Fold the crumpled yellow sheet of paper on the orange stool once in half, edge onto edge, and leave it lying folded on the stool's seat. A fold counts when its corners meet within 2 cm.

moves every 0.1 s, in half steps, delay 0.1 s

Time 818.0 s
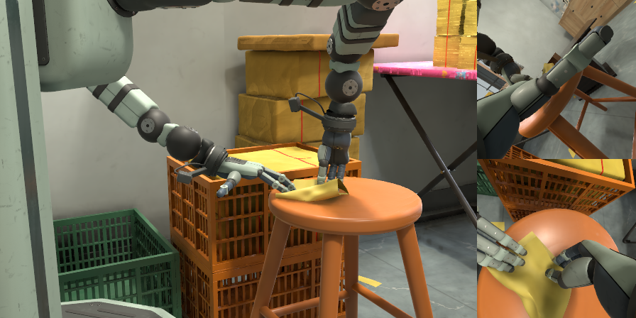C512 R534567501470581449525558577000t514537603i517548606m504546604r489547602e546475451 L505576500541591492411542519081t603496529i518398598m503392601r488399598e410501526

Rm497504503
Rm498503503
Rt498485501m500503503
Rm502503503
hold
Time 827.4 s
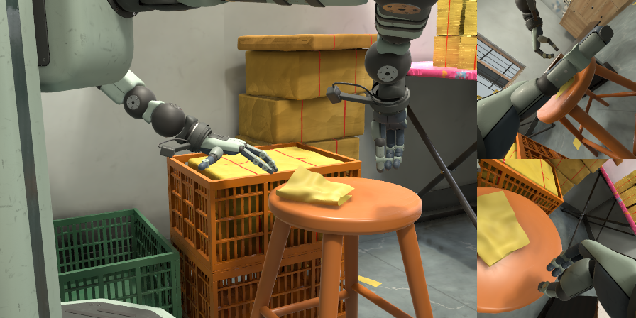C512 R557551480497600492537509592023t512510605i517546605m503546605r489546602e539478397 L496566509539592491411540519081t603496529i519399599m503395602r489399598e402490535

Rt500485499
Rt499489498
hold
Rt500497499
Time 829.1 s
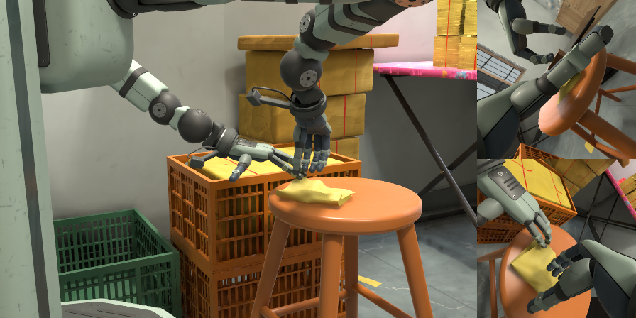C512 R524555491493599493546510588044t513489603i517546605m503546605r489546602e546476416 L511570511542591502412540524081t603496529i519399599m503395602r489399598e413494527

R494536501 L498524503
R497532500500500500500 L498522503
R497528498 L497520500
R498522496 L499510502
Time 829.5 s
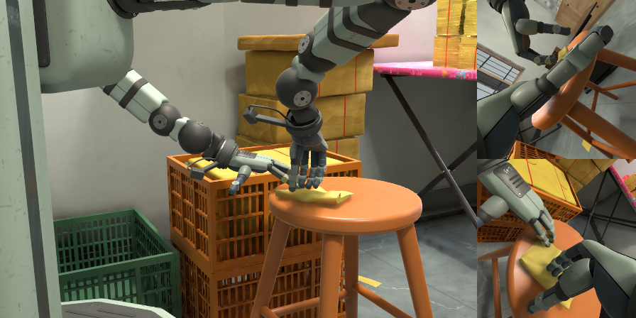C512 R523563491492599493547510588044t513489603i517546605m503546605r489546602e547476420 L511576511542591502412540524081t603496529i519399598m503395602r489399598e414499525

R496518495
R498518496
R496518495
R498510496
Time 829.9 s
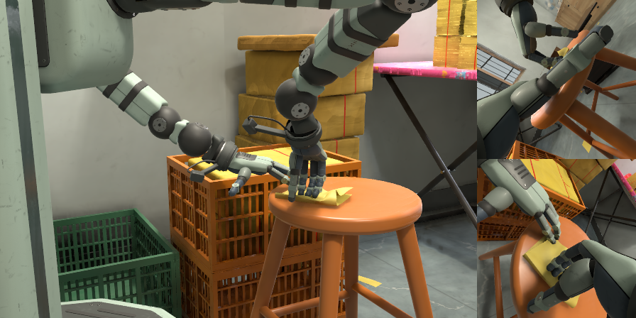C512 R523567490492599493546510588044t513489603i517546605m503546605r489546602e547477421 L511576512543590502412541525081t603496529i519397598m503394601r489399598e414500524

hold
hold
hold
L498502493
L495502486
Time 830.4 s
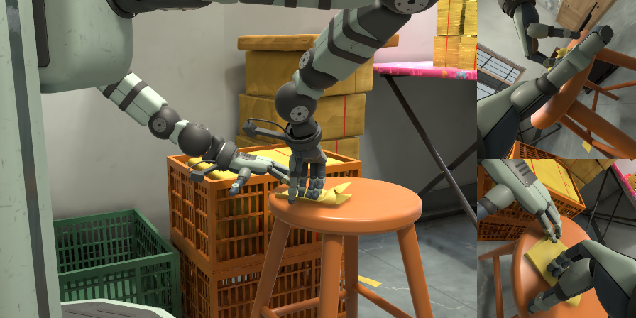C512 R523568490492599493546510588043t513489603i517545605m503545604r489546602e547478421 L511576511543590502412541524081t603496529i519397598m503394601r489399598e414500524

L495502484
L494502481e496506499
L494502481
L495502484
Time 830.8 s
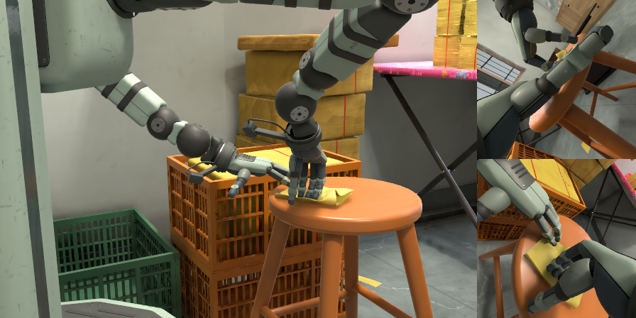C512 R523568490492599493546510588043t513489603i517544605m503545604r489546602e547478421 L510576509543590502412541524081t603496529i518397598m502394601r489399598e413500524

L497502488
L496502492
hold
hold
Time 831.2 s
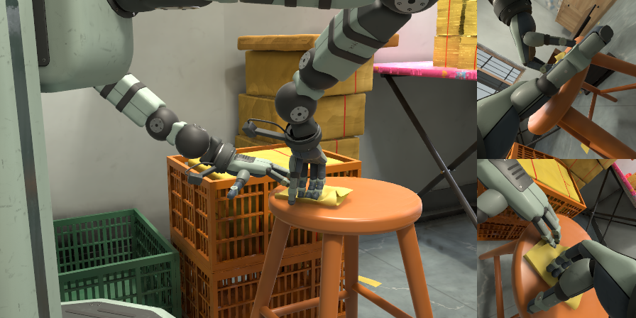C512 R523568490492599493546510588042t513489603i517544605m503544604r489546602e547477421 L510576507543590502412541524081t603496529i517397597m502394601r489399598e413501524

L495502494
L493502490
L489502487
L489502487
hold
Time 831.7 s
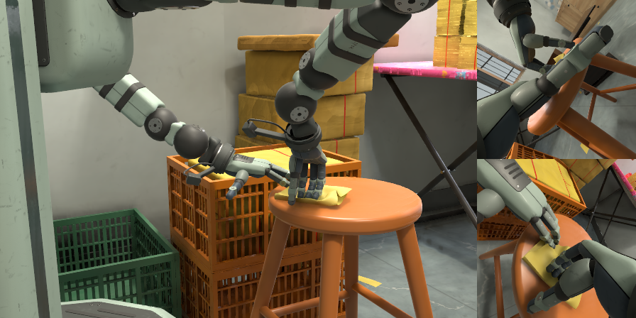C512 R523568490492599493546510588042t513489603i517543604m503544604r489546602e547477421 L509576506543590503412541523081t603496529i517397597m502394601r489399598e413500525

L495502494
L495496496
L497488498
L497482500
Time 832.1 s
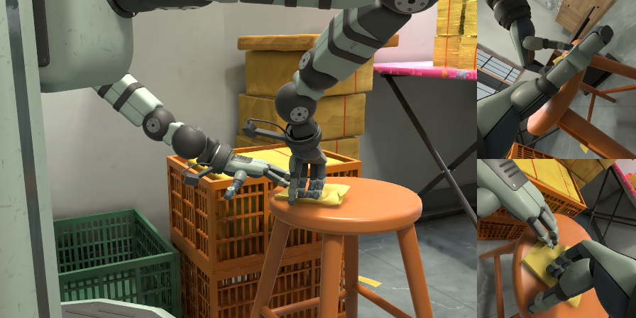C512 R523568490492599493546510588042t513489603i517542604m503544604r489546602e547477421 L508576505542591502412541524081t603496529i517397598m503394601r489399598e412500525

L499480502
L497486500
hold
hold
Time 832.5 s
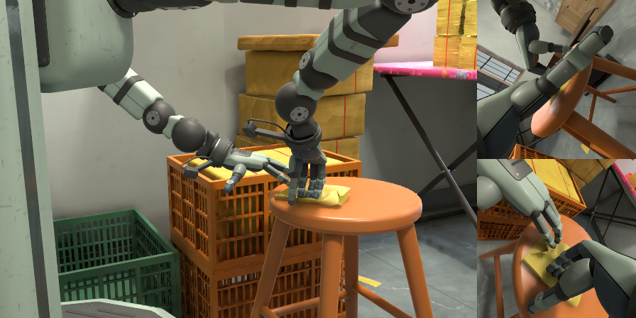C512 R523568490492599493546510588042t513489603i517543604m503544604r489546602e547477421 L508573506542591503412540524081t603496529i519399599m503395602r489399598e412497527

hold
R499488502 L494482508497500500500
R499476502 L486468519493500500500
R500466500 L475462527490500500500
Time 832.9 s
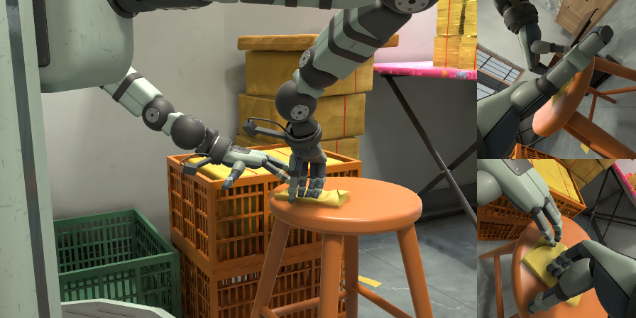C512 R523567490492599493546510588043t513489603i517545605m503545605r489546602e547477421 L507571507542591501412540524081t603496529i519399599m503395602r489399598e411496528

R502460497 L463466527488500503500
R510452493 L448474527488500503500
R524446491 L442482525489500502500
R543452482 L462490514
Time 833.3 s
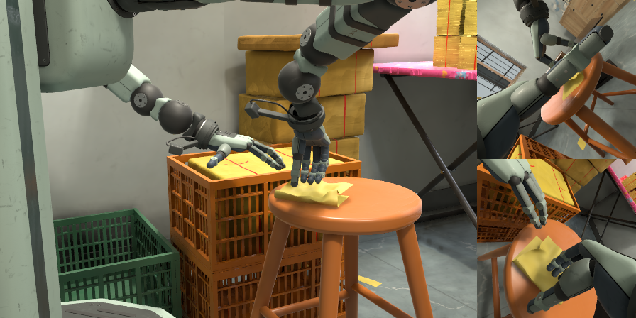C512 R525558489492599493546510588044t513489603i517546605m503545605r489546602e546476416 L499565512540591493411540520081t603496529i519399599m503395602r489399598e404489534

R562464473 L486496505
R578474465
R583482462
R587488459e474504451
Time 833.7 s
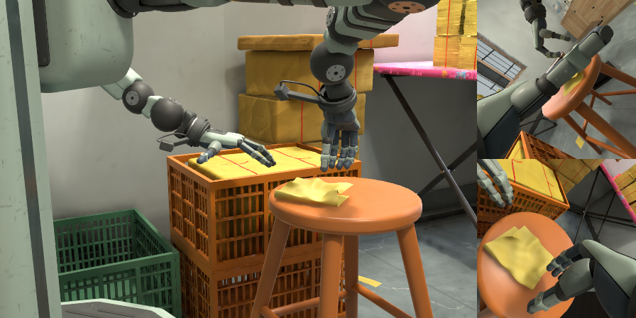C512 R538551483492599493547510588044t513489603i517546605m503545605r489546602e541478402 L496564513540591492411541520081t603496529i519399599m503395602r489399598e400488536

R580492462
R549496474
R518498489
hold
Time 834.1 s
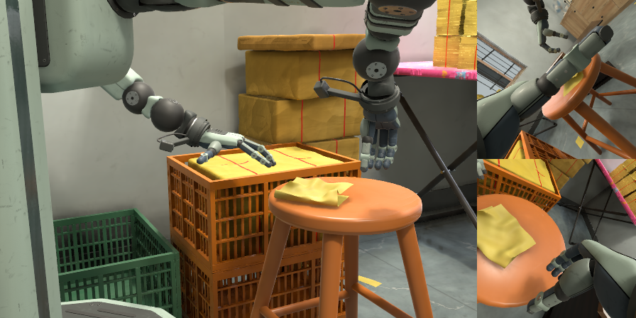C512 R552550477492599493546510588044t513489603i517546605m503545605r489546602e537479394 L496564513540591492411541520081t603496529i519399599m503395602r489399598e400488536

hold
L525498489506500499500e520510490
L552498476511500498500
L563502472512500497500
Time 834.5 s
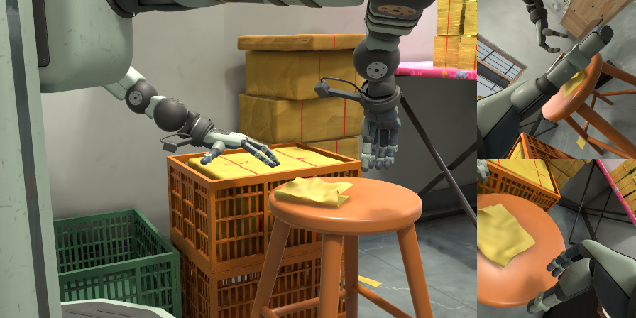C512 R552550477492599493546510588044t513489603i517546605m503545605r489546602e537479394 L499564512540591494411541521081t603496529i519399599m503395602r489399598e401488535

L555506479512500497500
L545518486510500497500
R492498501 L534528490508500499500
R462504502500496500500 L518532496
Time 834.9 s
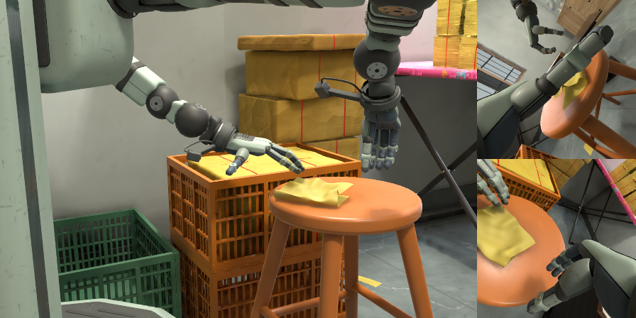C512 R552550477492599493547510588044t513489603i517546605m503545605r489546602e537479394 L510567509542591501412540524081t603496529i519399599m503395602r489399598e412492529

R429512502500490500500 L504530498
R418522507 L494528501
R426530513502496501500 L494526501
R445538514504498505500 L494522501
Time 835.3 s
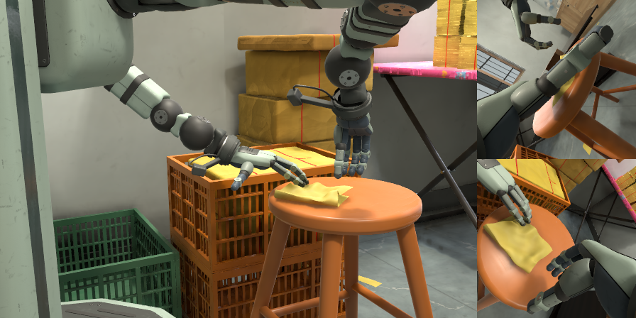C512 R538554478492599492542510590044t513489603i517546605m503545605r489546602e537479394 L512573508542591502412540525081t603496529i519399599m503395602r489399598e415497525

R463540513504498508500 L496518502
R479538512502500507500 L497510500
R491532513
R498528513
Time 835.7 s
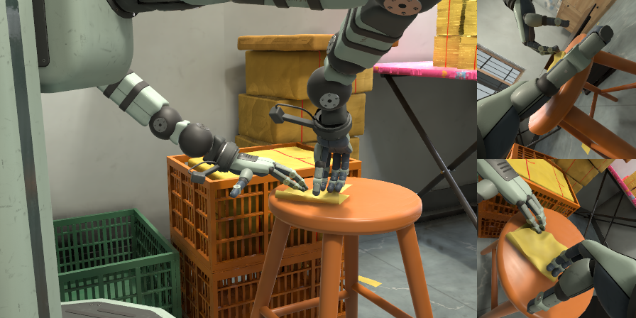C512 R531562481488599494541510590044t513489603i517546605m503545605r489546602e540479400 L511576509542590502412541524081t603496529i519397598m503394601r489399598e415500524

R501526513
R499522512
R498516509
hold
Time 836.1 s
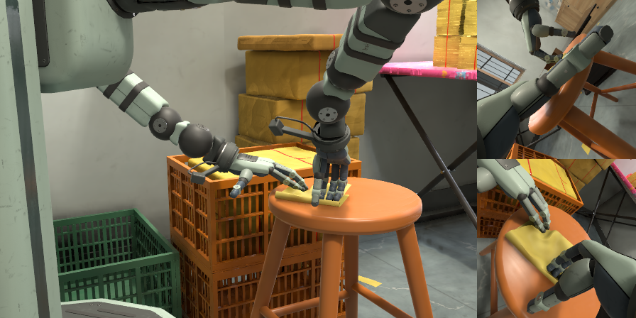C512 R532567484488599494541510590043t513489603i517544605m503545605r489546602e543478406 L511576509543590502412541524081t603496529i519397597m503394601r489399598e414500524

R498504499
hold
hold
L492502501
L486502502
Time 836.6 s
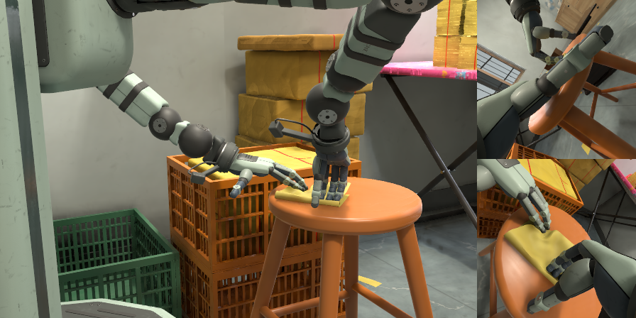C512 R532568484488599495542510590042t513489603i517543605m503544604r489546602e543478407 L511576509543590502412541524081t603496529i519397597m503394601r489399598e414500524

L482502504
L482500504
L487488501
L493476500e491484513
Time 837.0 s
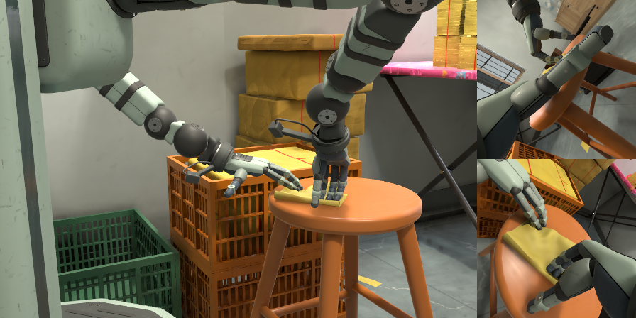C512 R532568485488599495541510590042t513489603i517543605m503544604r489546602e543478407 L508576509542591502412541524081t603496529i519397597m503394601r489399598e413499525

L495464496
L494458491497500500500
L489458477494500501500
L484462464492500501500
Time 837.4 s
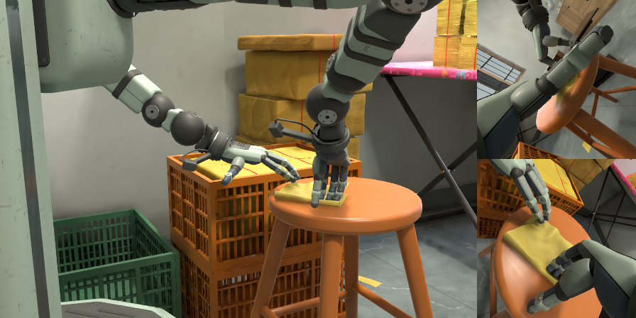C512 R532568485488599495541510590042t513489603i517543605m503544604r489546602e543478407 L507569508542591501412540524081t603496529i519399599m503395602r489399598e411495528

L482484454489500502500
L483508453488500503500
L486526462490500503500
L489534477492500501500
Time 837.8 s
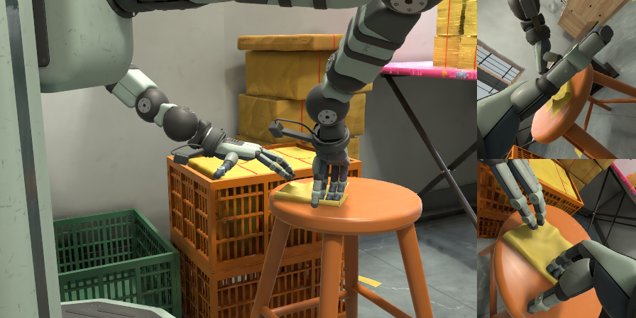C512 R532568485488599495541510590042t513489603i517543605m503544604r489546602e543478407 L504567498540592494411540521081t603496529i519399599m503395602r489399598e409492530

L492536491
L494534495e495532489
L496526499
L496520499
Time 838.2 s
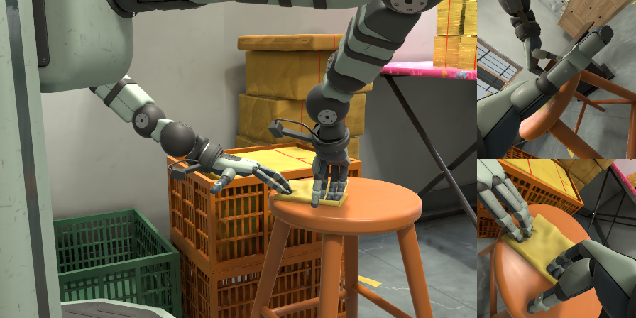C512 R532568485488599495541510590042t513489603i517544605m503544604r489546602e543478407 L502575496540591492411541520081t603496529i519399599m503395602r489399598e409498528

L496512499
hold
hold
hold
L497494498
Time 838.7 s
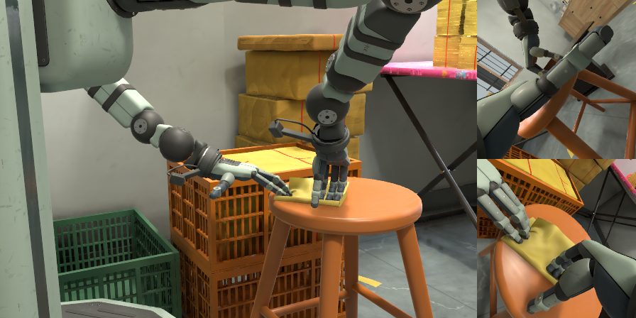C512 R532568485488599495541510590042t513489603i517544605m503544604r489546602e543478407 L502576497541591492411542519081t603496529i519397597m503394601r488398598e409501527

L497482498
L497472500
L498466503
L496460505
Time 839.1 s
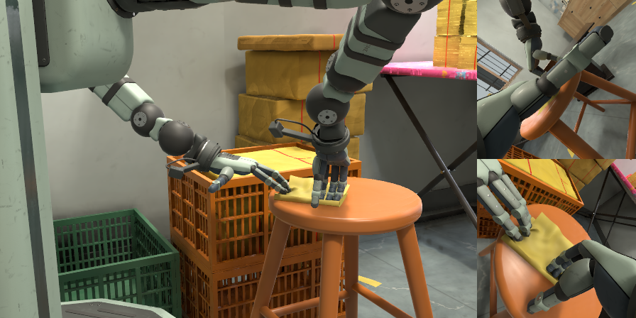C512 R532568485488599495541510590042t513489603i517544605m503544604r489546602e543478407 L502572496540591492411541519081t603496529i519399599m503395602r488399598e408498529

L494456508503500500500
L491460523
L487468538506500499500
L485480551506502499500e475482517
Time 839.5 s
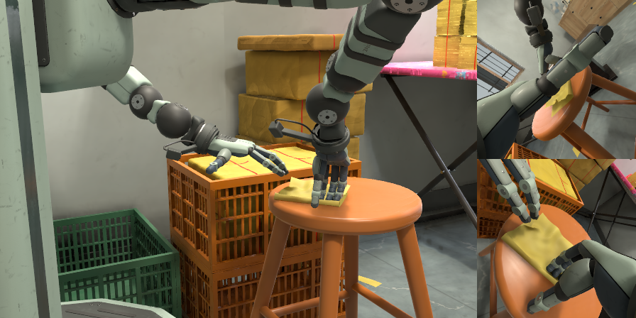C512 R532568485488599495541510590042t513489603i517544605m503544604r489546602e543478407 L500564500540591493411540520081t603496529i519399599m503395602r488399598e407491532

L485490554506502499500
L490498537
L496498512
hold
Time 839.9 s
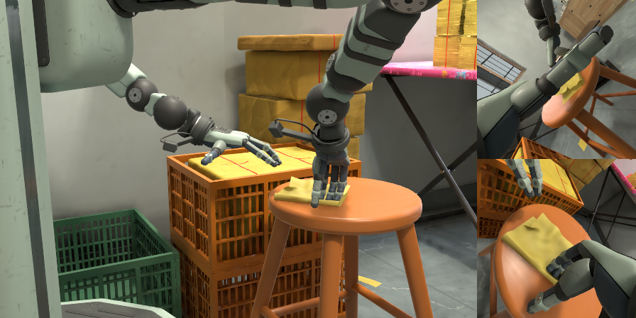C512 R532568485488599495541510590042t513489603i517544605m503544604r489546602e543478407 L498563509540591496411540522081t603496529i519399599m503395602r488399598e402487535

hold
R498490499
R498478499
R500464500
R502456497500500497500
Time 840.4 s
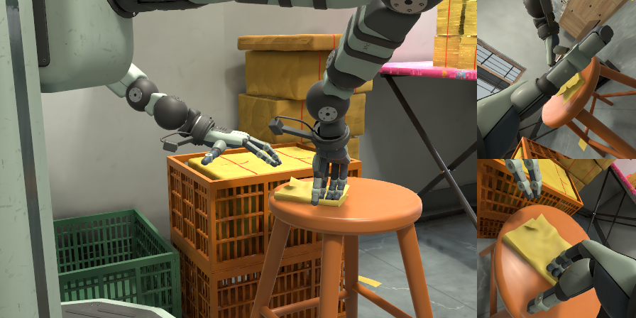C512 R532566484488599494541510590044t513489603i517545605m503545605r489546602e543478406 L498563509540592496411540522081t603496529i519399599m503395602r488399598e402487535

R511448495498500493500
R523444492496500492500
R548450485
R569460476
